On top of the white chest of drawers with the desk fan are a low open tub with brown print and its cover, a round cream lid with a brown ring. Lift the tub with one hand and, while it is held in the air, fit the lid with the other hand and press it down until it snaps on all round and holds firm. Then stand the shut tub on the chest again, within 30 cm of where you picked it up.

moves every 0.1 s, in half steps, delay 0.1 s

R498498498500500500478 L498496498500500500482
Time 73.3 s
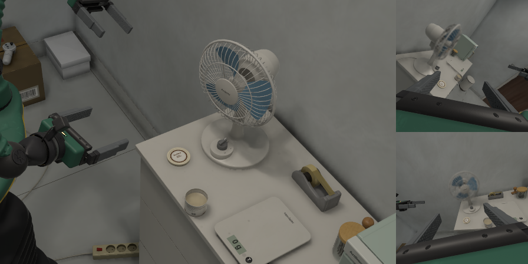C546 R469762510561535572573512432110e369687462 L464782622567529432444461427110e393711615

R504508499 L505506491502500502500
R517526503498500500500 L515520481506500501500
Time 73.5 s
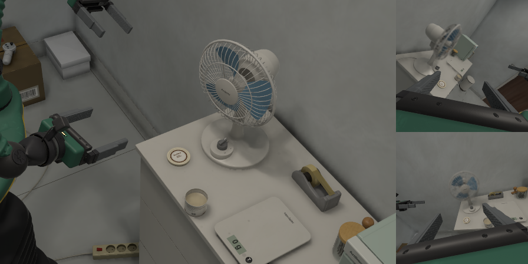C546 R469763510561535571573512432090e370687462 L464783622567529432444461427095e394711615

R532550507496500501500 L530538471512500502500
R542570511496502501500 L541552463517500505500
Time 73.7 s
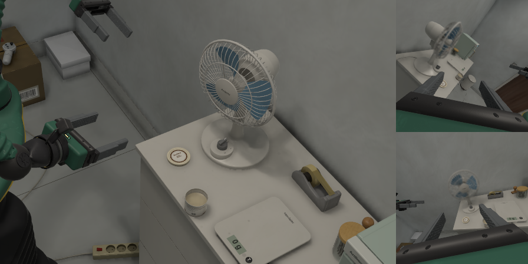C546 R473768511561536571573511432088e378687462 L467787619567532433444463426092e395711614

R549580512496502499500 L548560456519500507500
R551584514494502499500 L547564454519500507500
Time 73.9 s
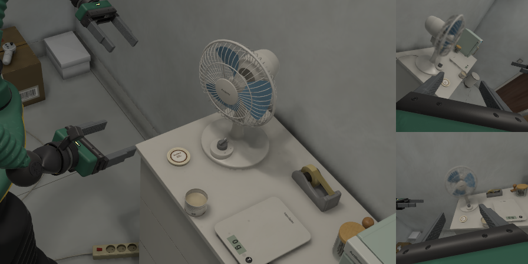C546 R478777513561537570573510432088e390689461 L472794615566538435445467424092e398710613

R551584514 L547566454519502507500
R549584514494502501500 L547566454521500507500
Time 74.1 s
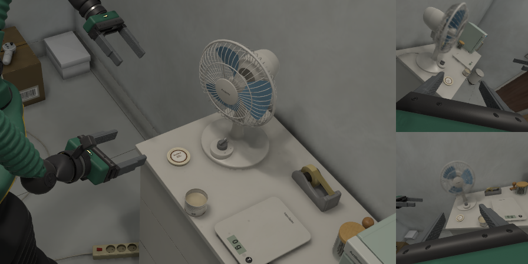C546 R484786514561538569572509432088e402693462 L478801610565544438445471422092e402711613

R549586514494502501500 L547566454521500507500
R549586514494502499500 L547566454521500507500
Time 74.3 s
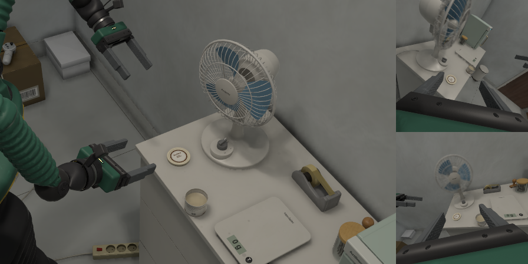C546 R489795516561540568572508431088e413698463 L483809605564550441445476420092e406712612

R549584514494502499500 L547564454521500507500
R549584514494502499500 L547564454521500507500
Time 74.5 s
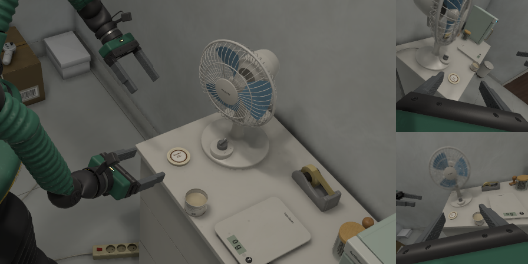C546 R495805518561541567572506431088e422705464 L488816600562555445445480419092e410713612

R551584514494502499500 L545564454519500507500
R551584514494502501500 L547564454519500507500
